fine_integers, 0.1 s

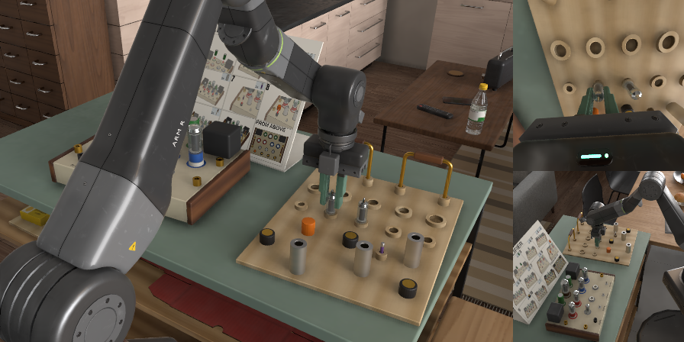R 452 414 47, 0 -1 -100, 85 -52 0, 18. Base. Camera 233 -451 610, 7 87 -49, 100 -8 1
45185,41410,4726,27348,15357,-42,1804,0,0,0

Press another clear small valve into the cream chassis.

45184,41413,4717,27352,15359,-34,0,-11,6,-2
